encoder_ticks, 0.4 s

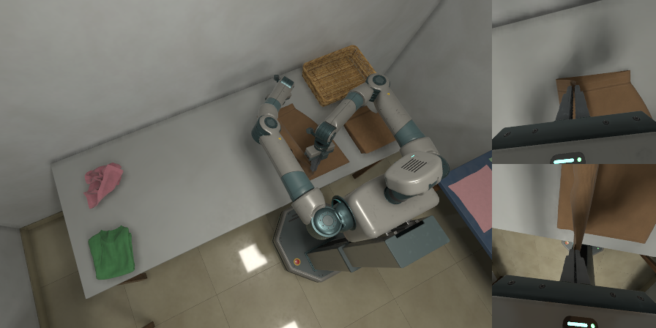R joints 84 13 -91 125 96 -80 112, 327 49 202, -28 11 -95, -2 -99 -10, 2. L joints 89 6 -113 60 91 -70 55, 761 51 101, 14 11 -98, 0 -99 -11, 6. Torso joints 775. Base. Camera 83 576 1519, 29 -17 -94, -43 -90 3
3005,2190,1012,3472,3145,1141,3323,2,3061,2117,761,2727,3078,1255,2677,6,775,0,0,2048

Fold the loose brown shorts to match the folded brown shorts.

3005,2185,1012,3467,3146,1140,3324,0,3061,2121,761,2729,3078,1257,2676,6,775,0,-79,2048
